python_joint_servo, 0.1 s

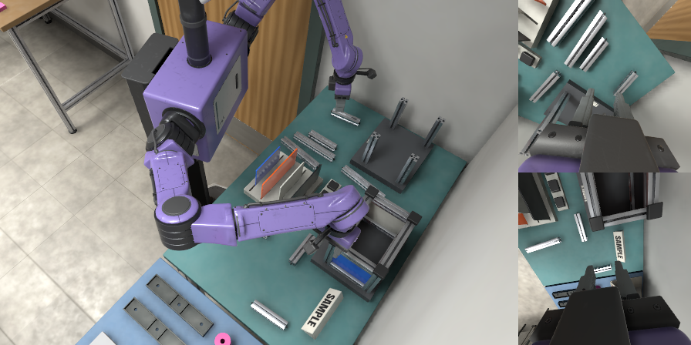R joints 128 55 58 91 -34 -110 -6, 530 -328 297, 0 0 -100, 95 -32 0, 38. L joints 155 26 14 123 -37 -51 -113, 435 245 185, 6 5 -100, -22 98 4, 38. Torso joints 824. Base. Camera 488 -752 1239, -17 51 -84, 94 34 1
right.servo_j([2.242, 0.967, 1.008, 1.589, -0.591, -1.916, -0.110])
right.gripper.move(0.038)
left.servo_j([2.701, 0.447, 0.238, 2.145, -0.639, -0.887, -1.976])
left.gripper.move(0.038)
torso.move(0.824)
base.move(0.000, 0.000, 0.000)

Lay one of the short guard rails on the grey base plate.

right.servo_j([2.242, 0.967, 1.008, 1.589, -0.592, -1.915, -0.110])
left.servo_j([2.723, 0.552, 0.343, 2.238, -0.878, -0.799, -2.162])
